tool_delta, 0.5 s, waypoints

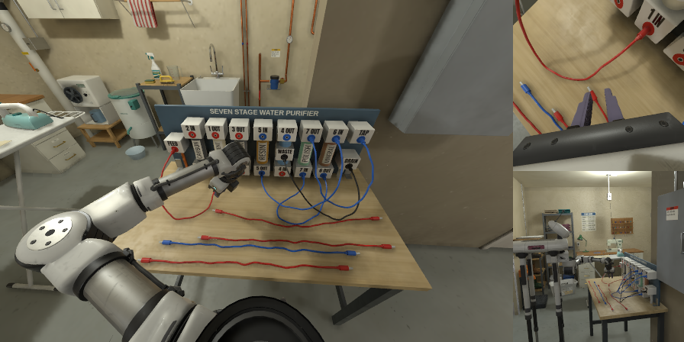R -138 482 446, -36 90 24, 55 0 83, 23. Base. Camera 589, 0 65 76, 100 0 0

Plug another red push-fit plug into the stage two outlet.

R467480542516500466500 B500500500
